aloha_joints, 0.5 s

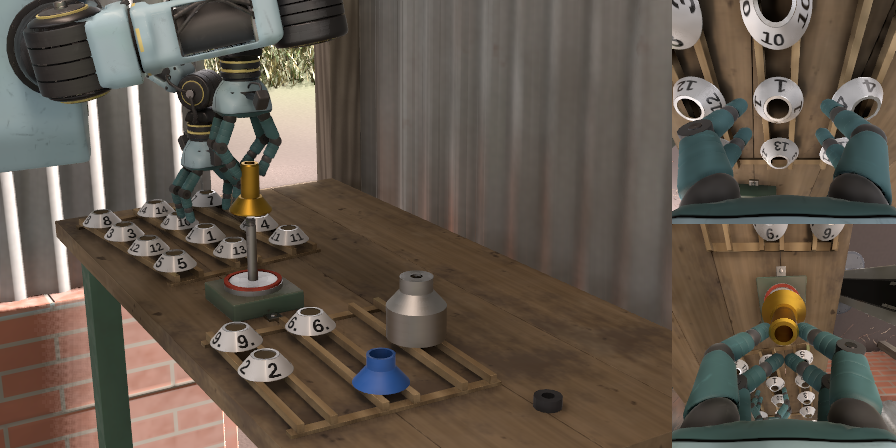R joints 100 20 -99 109 -82 82 89, 371 -2 222, -1 -2 -100, -100 1 1, 23, tips 19 -20 131, 19 20 131, -19 8 127, -19 -8 127. L joints 96 64 -125 110 -98 61 54, 418 299 71, 0 0 -100, 99 12 0, 76, tips 19 46 131, 19 -46 131, -19 -46 131, -19 46 131. Torso joints 804. Base. Camera -206 -1428 599, 44 85 -29, 89 -46 -2
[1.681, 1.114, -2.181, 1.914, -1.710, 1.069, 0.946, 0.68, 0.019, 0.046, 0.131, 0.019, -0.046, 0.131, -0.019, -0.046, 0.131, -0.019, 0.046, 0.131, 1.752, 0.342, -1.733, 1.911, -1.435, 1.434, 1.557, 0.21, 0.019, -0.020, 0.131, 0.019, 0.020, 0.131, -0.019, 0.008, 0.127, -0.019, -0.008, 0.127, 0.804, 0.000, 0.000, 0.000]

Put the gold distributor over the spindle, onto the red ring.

[1.680, 1.115, -2.181, 1.913, -1.709, 1.068, 0.944, 0.68, 0.019, 0.046, 0.131, 0.019, -0.046, 0.131, -0.019, -0.046, 0.131, -0.019, 0.046, 0.131, 1.743, 0.307, -1.730, 1.876, -1.445, 1.421, 1.559, 0.07, 0.019, -0.014, 0.129, 0.019, 0.010, 0.128, -0.019, 0.010, 0.128, -0.019, -0.010, 0.128, 0.804, 0.000, 0.000, 0.000]
